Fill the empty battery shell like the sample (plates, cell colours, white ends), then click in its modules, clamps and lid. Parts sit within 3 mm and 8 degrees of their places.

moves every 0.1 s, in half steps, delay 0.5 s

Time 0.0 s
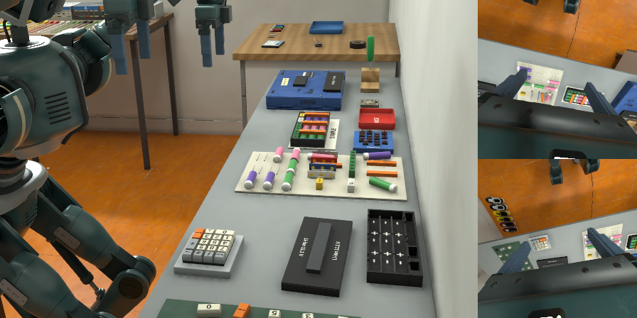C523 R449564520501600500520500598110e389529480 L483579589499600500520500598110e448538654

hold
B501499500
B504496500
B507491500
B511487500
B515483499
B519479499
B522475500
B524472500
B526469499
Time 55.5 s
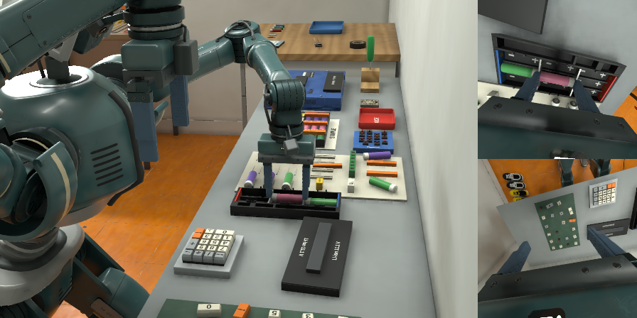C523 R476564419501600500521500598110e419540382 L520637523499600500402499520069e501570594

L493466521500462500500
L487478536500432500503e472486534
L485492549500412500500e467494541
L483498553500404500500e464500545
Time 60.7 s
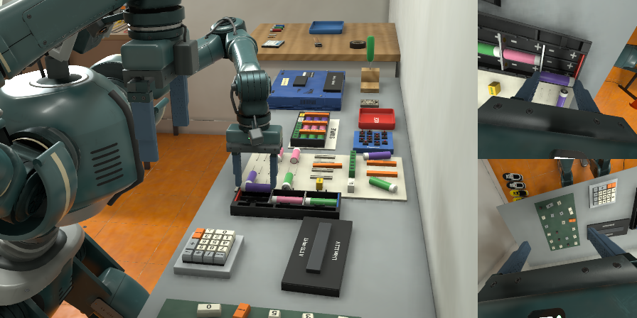C523 R476564419501600500521500598110e419540382 L504635532499600500402499520064e492569605

hold
hold
L500500500500500500510
L500500500500500500508
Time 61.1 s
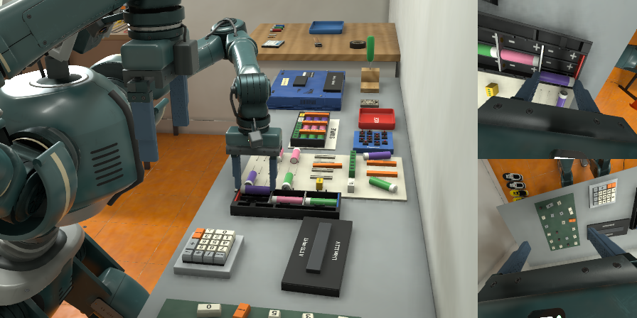C523 R476564419501600500521500598110e419540382 L504636532499600500402499520064e493570605

hold
hold
L500496500500498500500
L499482504500490500500
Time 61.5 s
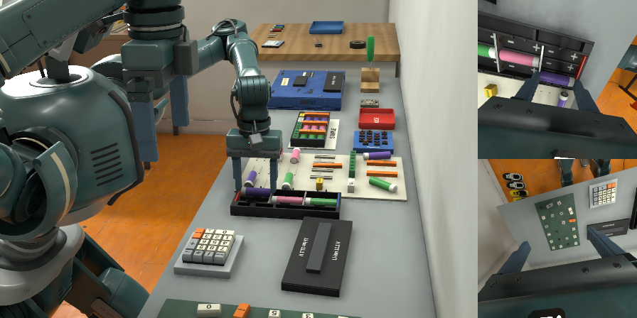C523 R476564419501600500521500598110e419540382 L504637532499600500402499520064e493571605

L499468510500474500500
L497474521500446500503
L496488531500420500500e472496528
L495498537500406500500e466500533
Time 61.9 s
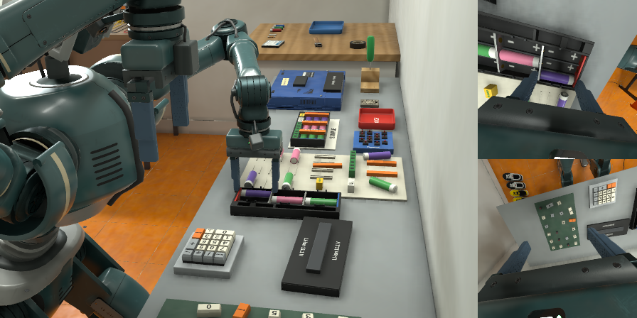C523 R476564419501600500521500598110e419540382 L504637532499600500402499520072e493571605

L493500537500402500500
L493500537500400500500
L495500537500402500500
L497500535502412500500
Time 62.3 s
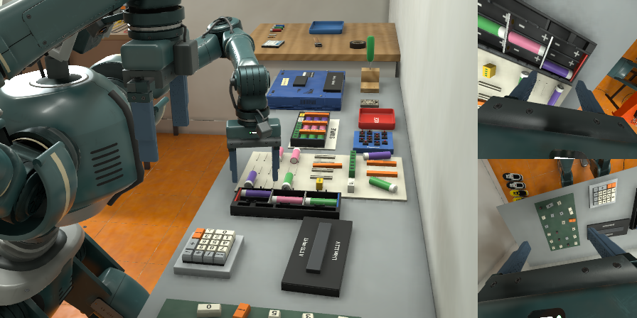C523 R476564419501600500521500598110e419540382 L503632535499600500400499491075e490570607

L496500529502424500500e474506520
L495502521500442500500
L496504515500462500500
L499504508500482500500
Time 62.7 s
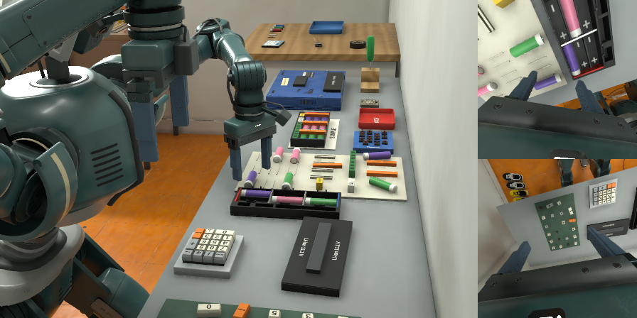C523 R476564419501600500521500598110e419540382 L502632543500600500432499427075e483571614

L500502502500494500500
hold
hold
L500510500
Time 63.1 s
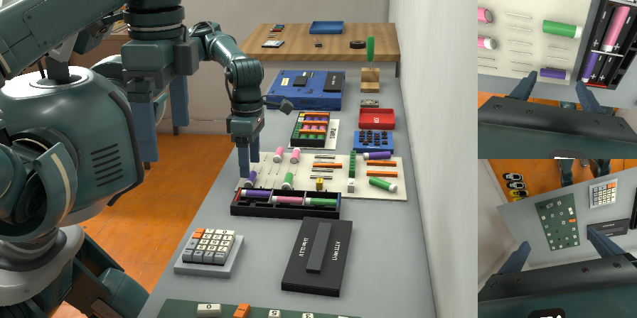C523 R476564419501600500521500598110e419540382 L501632549500600500478500402075e477574620

L500520500
L500524500
L502520500
L502516500
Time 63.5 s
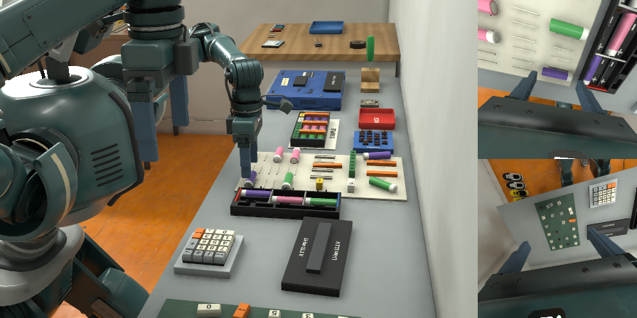C523 R476564419501600500521500598110e419540382 L501633549500600500481500402075e476574620

L500510500500500500460
L500504500500500498460
L500500500500500498460
L500500500500500500460
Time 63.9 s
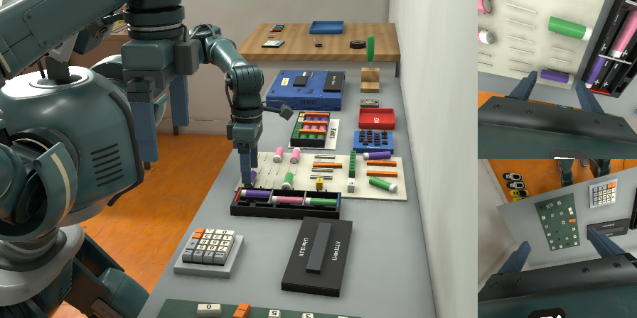C523 R476564419501600500521500598110e419540382 L501637549500600500481500402075e477576620

L500496500500500500490
L500474498500504500490
L499452494500512500490
L501454478500544500500
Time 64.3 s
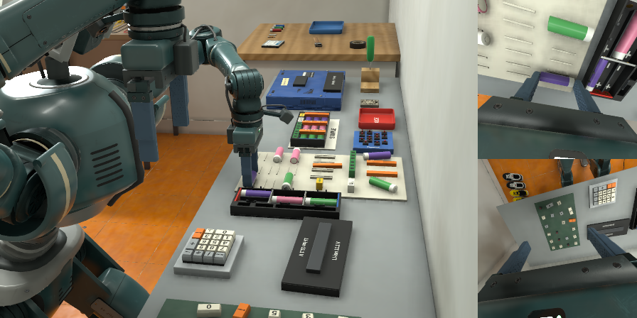C523 R476564419501600500521500598110e419540382 L501638549501600500481500402065e477576620

L502470459500578502500e534466469
L503486449500596502500e543466460
L503494447500602500500e544474455
L503500449500604500500e543484458
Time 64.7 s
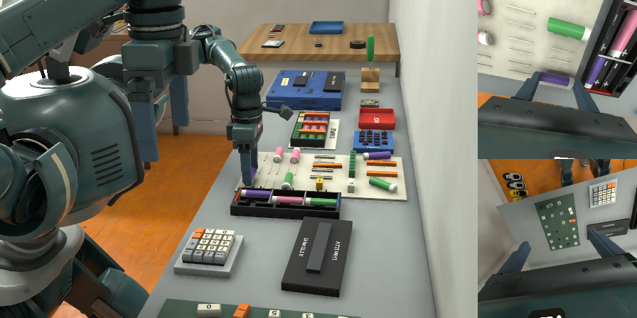C523 R476564419501600500521500598110e419540382 L501635549501600500479500402064e477576620

L503500449500604500500e542488456
L503502451500596500500e538490456
L502504457500584500500e533494461
L502510469500562500500e524500470
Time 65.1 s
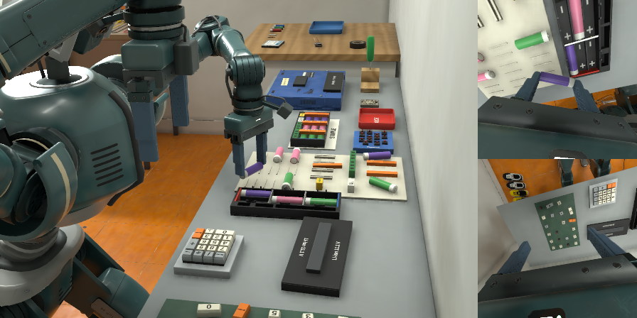C523 R476564419501600500521500598110e419540382 L502629540500600500429500429064e483569614

L501516482500538500500
L501514492498518500500
hold
hold
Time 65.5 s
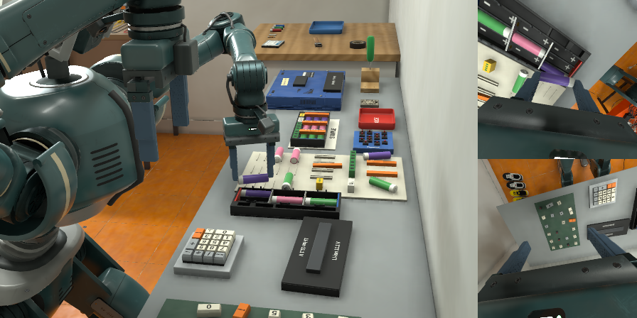C523 R476564419501600500521500598110e419540382 L503629530499600500400499495064e492566605

hold
L500506500
L498512500
L498512500
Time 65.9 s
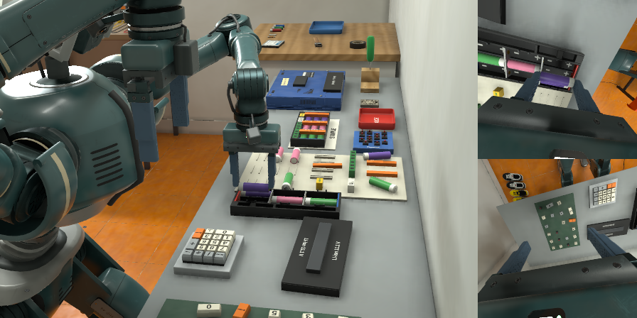C523 R476564419501600500521500598110e419540382 L503632526499600500402499520064e496567600

L500510500
L504506499
L506504499
L504504499
L500506500
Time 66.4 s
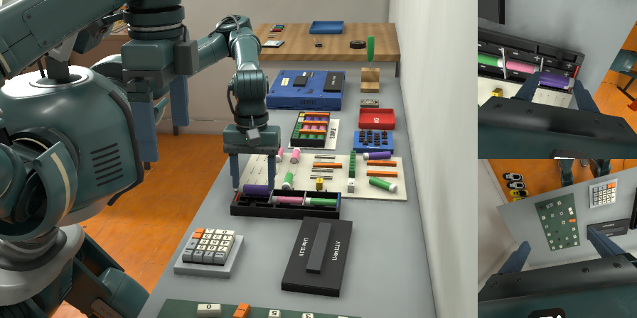C523 R476564419501600500521500598110e419540382 L503633526499600500402499520064e496568600

L498510500
L496512501
L498508500
hold
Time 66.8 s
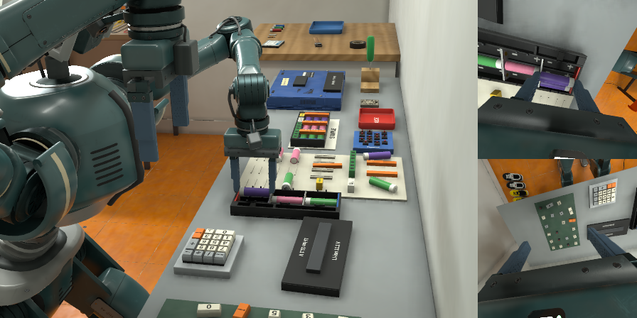C523 R476564419501600500521500598110e419540382 L503635526499600500402499520064e496568600

hold
L500500500500500500510
L500500500500500498508
hold
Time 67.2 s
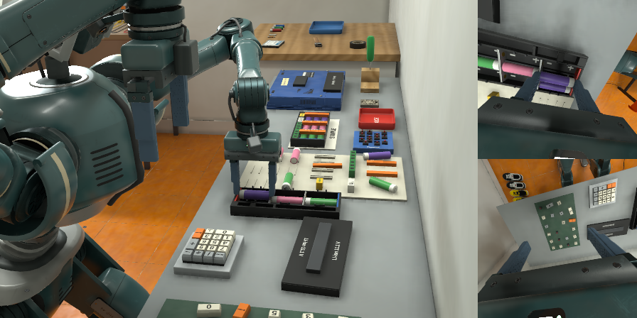C523 R476564419501600500521500598110e419540382 L503637526499600500402499520064e497569600

hold
L500498500
L505482505500490500500
L512466511500474500500
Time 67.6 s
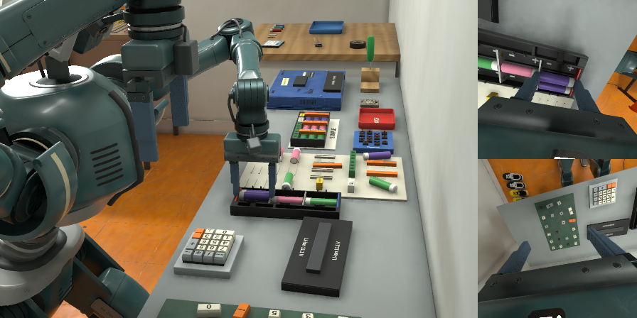C523 R476564419501600500521500598110e419540382 L503637526499600500402499520069e497569600

L523470521500446500503e482486517
L533486534500420502500e479494521
L540496539500406500500e478502527
L540500541500402500500e479506525
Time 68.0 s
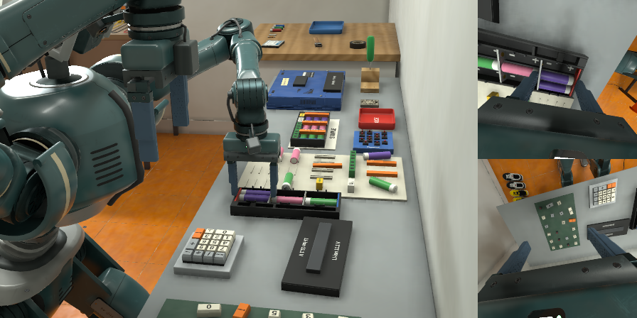C523 R476564419501600500521500598110e419540382 L503637526500600500402500519072e497569600

L542500541500402500500e481506523
L542500541500402500500e483508521
L538500537500410500500e486504514
L533500534500422500500
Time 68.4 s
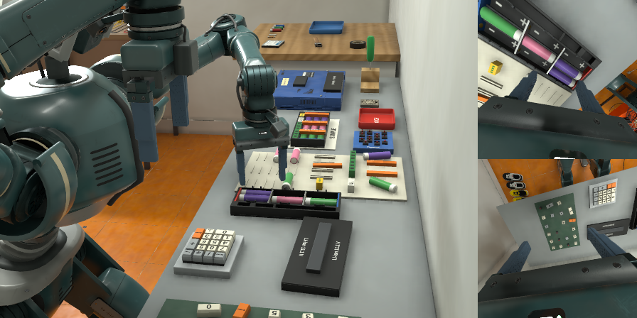C523 R476564419501600500521500598110e419540382 L508632532500600500403500474075e493567604

L523504523500444500500
L516510514502462500500
L507508507502480500500
hold
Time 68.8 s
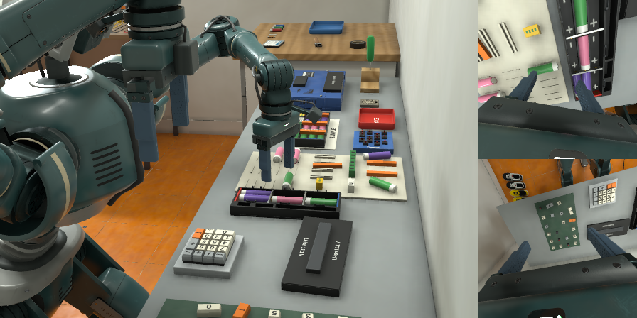C523 R476564419501600500521500598110e419540382 L517632540500600500445500416075e489569609

hold
hold
L500508498500502500500
L500518498
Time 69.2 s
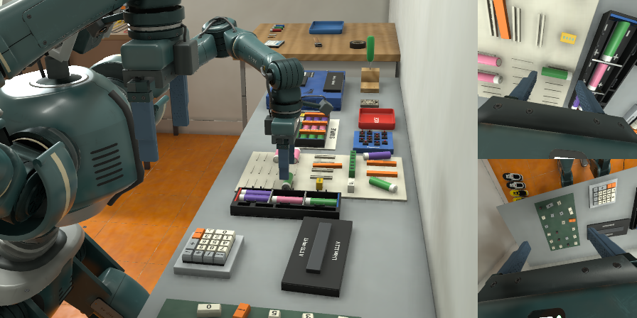C523 R476564419501600500521500598110e419540382 L522633545500600501481501402075e487570611

L500524500500502500500
L500522500
L500516500
L500510500498500500460
L500504500500500500460
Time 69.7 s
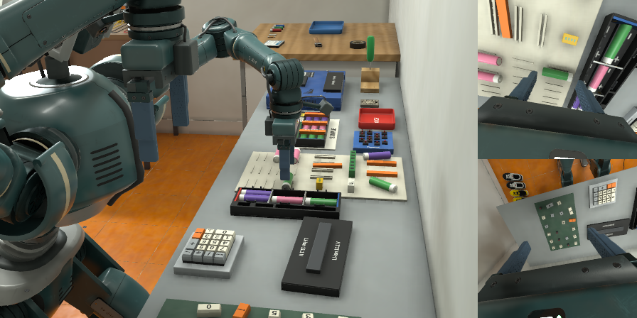C523 R476564419501600500521500598110e419540382 L522633545500600501481501402075e487570611

L500502500500500500460
L500500500500500500490
L500496500500500500490
L500478500500500500490
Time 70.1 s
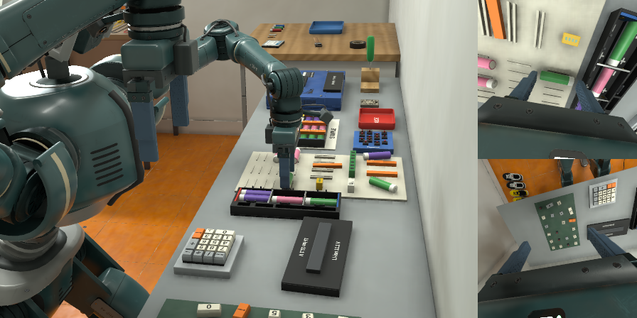C523 R476564419501600500521500598110e419540382 L522638545500600501480501402075e488572611

L502458498500506500500
L510454486500532500500
L520464473500558500500e520480473
L529482464500576500500e528482466
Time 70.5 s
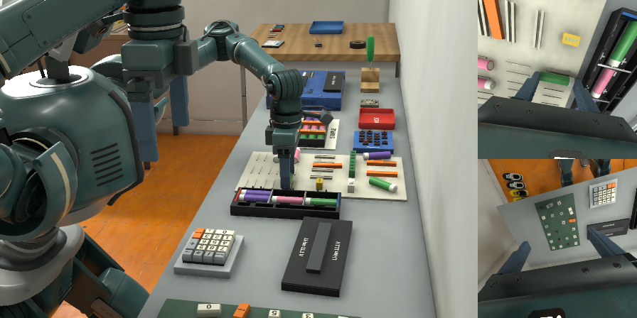C523 R476564419501600500521500598110e419540382 L522638545500600500480500402064e488572611

L531494461500584500500e531488461
L531500461500588500500
L531500459500590500500
L531500461500588500500
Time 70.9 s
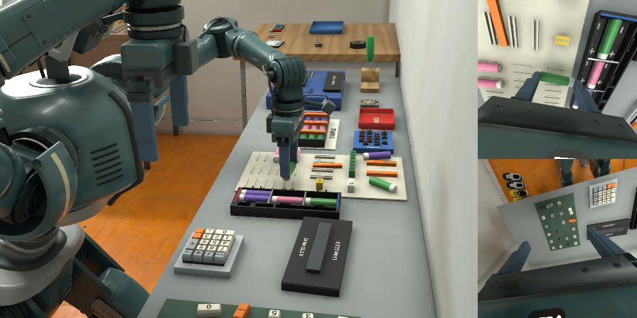C523 R476564419501600500521500598110e419540382 L524630542500600500459500409064e489569608

L531500461500586500500
L528502466500578500500e523500464
L524504470498566500500e518498469
L517510479498546500500e513502478
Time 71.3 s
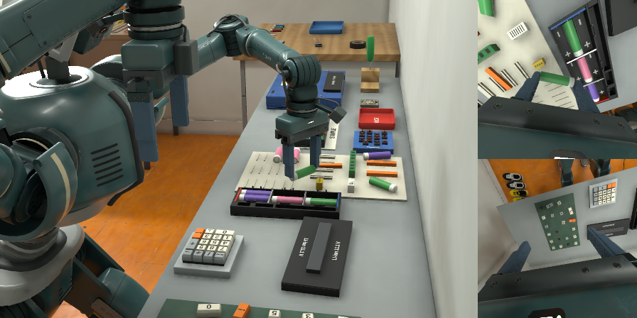C523 R476564419501600500521500598110e419540382 L531629534499600500413499451064e496568600

L511516488500528500500e509510489
L503512495500514498500
hold
L500500500
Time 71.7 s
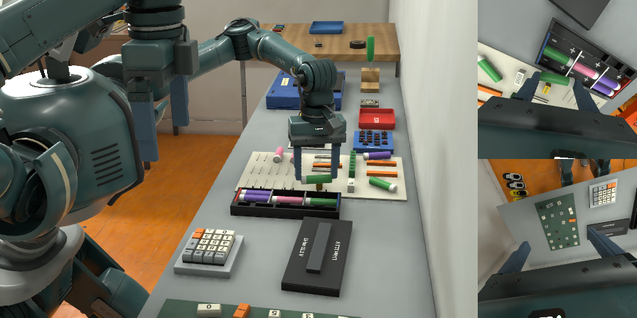C523 R476564419501600500521500598110e419540382 L537630526499600500400499507064e502568592

hold
hold
L500506500
L502510500
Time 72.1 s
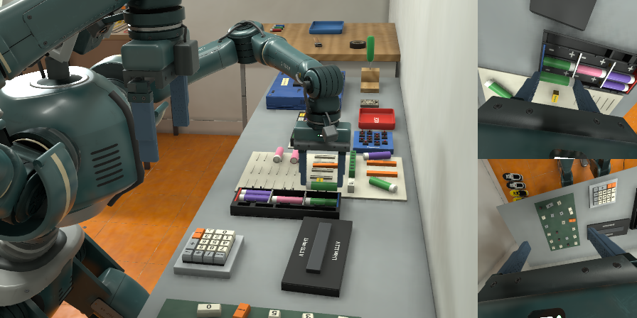C523 R476564419501600500521500598110e419540382 L538632525499600500402499520064e503569590

L502512500
L500510500
L496506503
L494504503
L496504501
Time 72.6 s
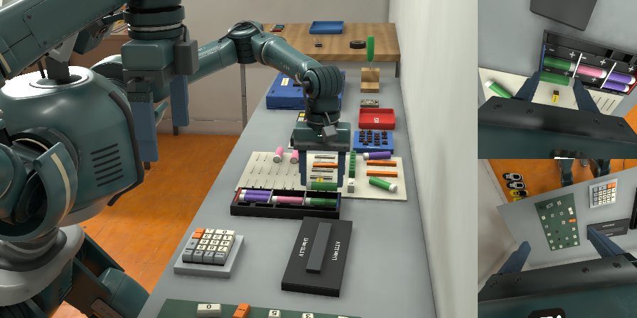C523 R476564419501600500521500598110e419540382 L538633524499600500402499520064e503570590

L500506500
L502510500
L502514500
L502510498
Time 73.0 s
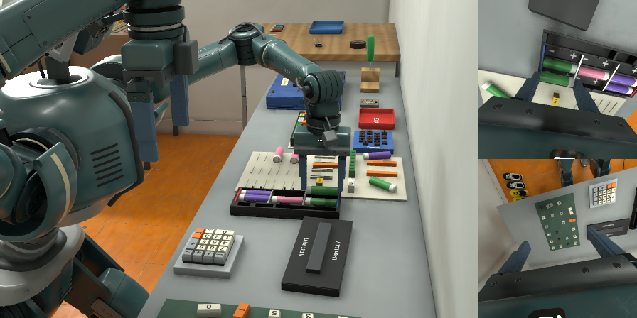C523 R476564419501600500521500598110e419540382 L538635525499600500402499520064e503570590

hold
hold
hold
L500500500500500500510
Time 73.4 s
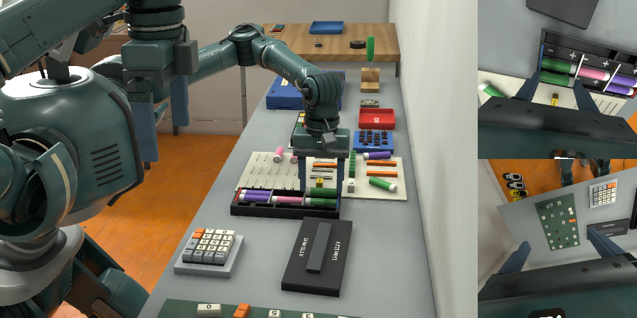C523 R476564419501600500521500598110e419540382 L538636525499600500402499520064e503571591

L500500500500500500508
hold
hold
L499488504500504500500
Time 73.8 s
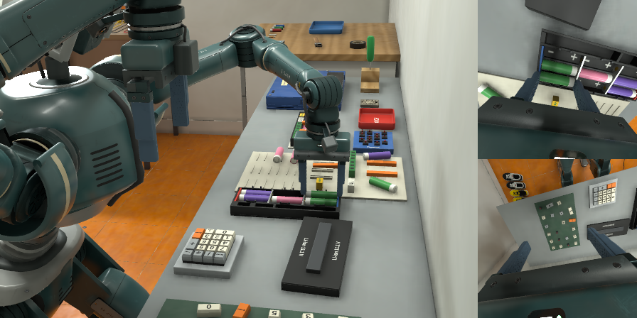C523 R476564419501600500521500598110e419540382 L538637524499600500402499520064e504572590

L498470512500508500500
L496466531500524500500
L492478558500546500503
L489492578500560500500
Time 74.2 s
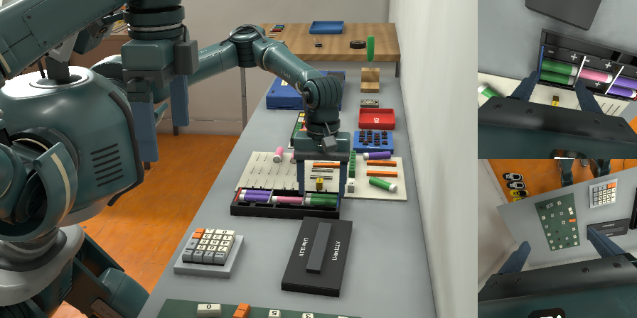C523 R476564419501600500521500598110e419540382 L538637524499600500402499520072e504572590

L488498587500566500500
L488500587500568500500e452512561
L488502587502568500500
L488500588502570500500
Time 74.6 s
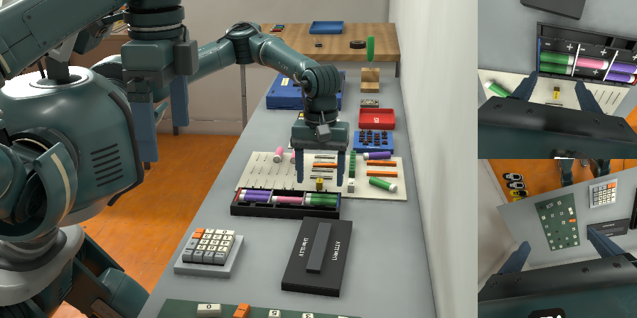C523 R476564419501600500521500598110e419540382 L537632531499600500407499538075e500571596

L488500588502570500500
L488500587500568502500
L488500587502568502500
L489500582502564500500
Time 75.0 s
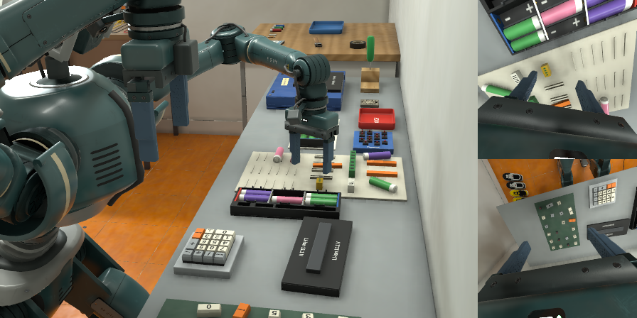C523 R476564419501600500521500598110e419540382 L535631547499600499432500573075e492573607

L490500572502558500500
L492504556500546500500
L493508539500532502500
L497508523502518502500
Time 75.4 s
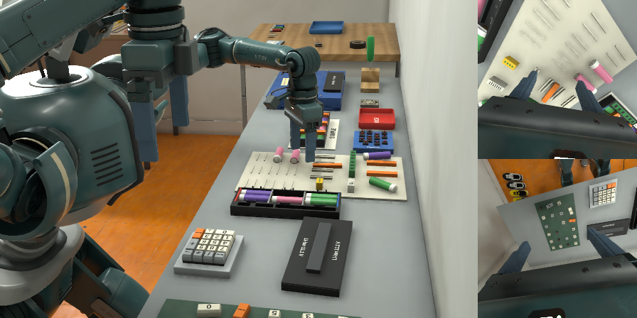C523 R476564419501600500521500598110e419540382 L531632569499600500482500598075e477579620

hold
hold
L500500500500500500500
hold
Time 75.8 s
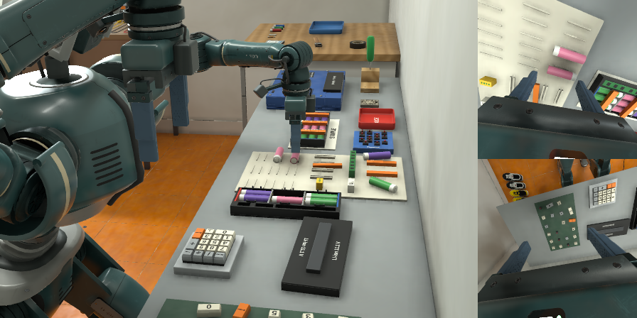C523 R476564419501600500521500598110e419540382 L530632580499600500515500599075e470582624

hold
L500510498
L502518498
L502524498
L500522498
L500516500
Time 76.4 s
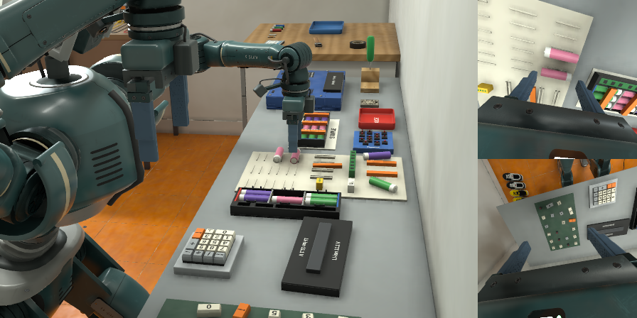C523 R476564419501600500521500598110e419540382 L529633582499600501520500598075e469583625

L500510500500500500460
L500504500500500500460
L500500500500500500460
L500500500500500500460
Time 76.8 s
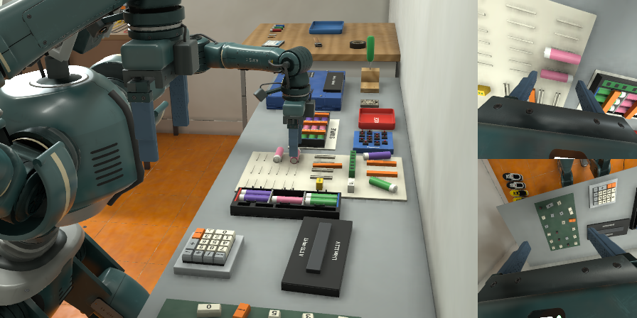C523 R476564419501600500521500598110e419540382 L529637582498600501520500598075e469584625

L500496500500500500490
L500476500500500500490
L499454494500494498490
L496454468500474498500
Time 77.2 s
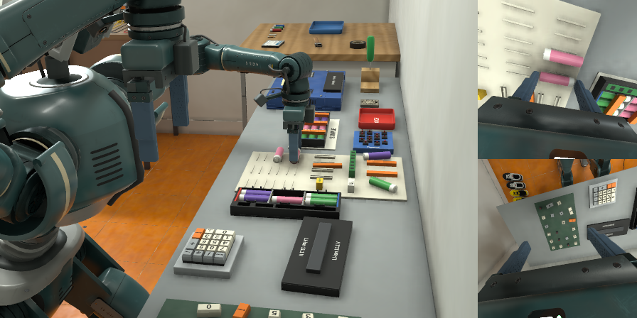C523 R476564419501600500521500598110e419540382 L529639582498600501520500598065e469584625

L489466439500452500500e528480484
L487482423500436500500e535476479
L486494417498430500500e539476474
L486502415498428500500e542476470
